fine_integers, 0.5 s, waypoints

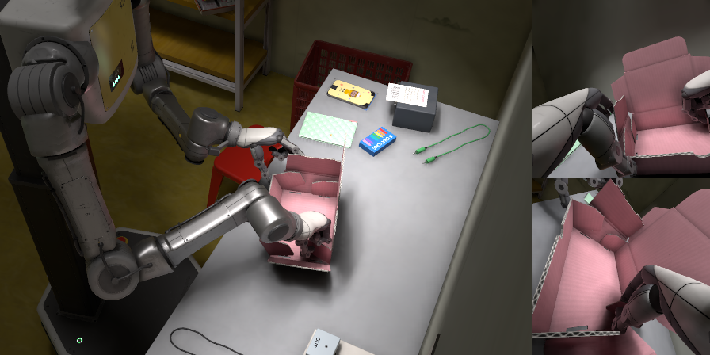R 601 -142 874, 26 -6 -96, 53 84 9, 0, tips 18 42 121, 20 56 122, 7 50 65, -11 46 60. L 499 46 931, 63 -22 -74, -76 -34 -55, 59, tips 10 1 134, 16 -102 136, 7 -47 79, -11 -44 71. Base. Camera 620 -1074 2152, -10 66 -74, 98 19 3
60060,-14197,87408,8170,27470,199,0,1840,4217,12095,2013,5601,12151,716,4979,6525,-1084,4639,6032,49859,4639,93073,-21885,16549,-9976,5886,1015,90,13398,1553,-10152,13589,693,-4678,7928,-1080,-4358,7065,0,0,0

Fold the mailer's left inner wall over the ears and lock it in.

59842,-14446,85003,8222,27656,134,0,2162,6887,10946,2420,3532,10827,725,4864,6741,-1082,4643,6024,52254,3589,93552,-22040,17005,-7474,3896,1078,-615,13433,1676,-9796,13638,695,-4685,7254,-1078,-4361,6533,1,2,-1
